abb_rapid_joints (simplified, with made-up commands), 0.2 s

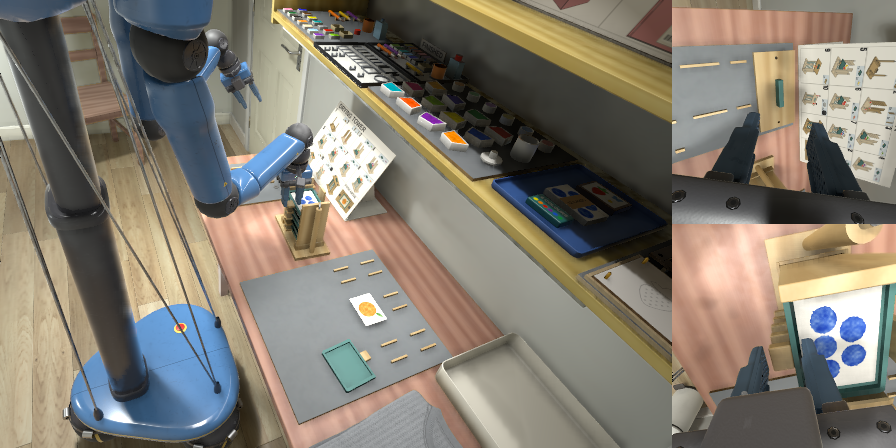R joints -32 9 93 0 -102 -55, 431 4 159, 0 1 -100, 100 -6 0, 34. L joints 36 -6 132 19 -99 -132, 420 379 309, 53 0 -85, 82 -23 52, 46. Torso joints 841. Base. Camera -29 -920 954, 44 63 -64, 88 -44 17
T_ROB_R: MoveAbsJ [-31.9,9.1,93.0,0.2,-101.6,-54.9], v10, fine, tool0;
T_ROB_R: g_MoveTo 34.1;
T_ROB_L: MoveAbsJ [36.4,-6.1,132.5,18.6,-99.2,-132.5], v10, fine, tool0;
T_ROB_L: g_MoveTo 45.7;
Set_torso [840.5];
Set_base [0.0,0.0,0.0];

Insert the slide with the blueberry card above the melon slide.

T_ROB_R: MoveAbsJ [-31.5,8.9,92.9,0.2,-101.5,-55.2], v20, fine, tool0;
T_ROB_R: g_MoveTo 34.2;
T_ROB_L: MoveAbsJ [36.3,-6.0,132.4,18.6,-99.2,-132.4], v10, fine, tool0;
Set_base [0.1,0.1,0.0];
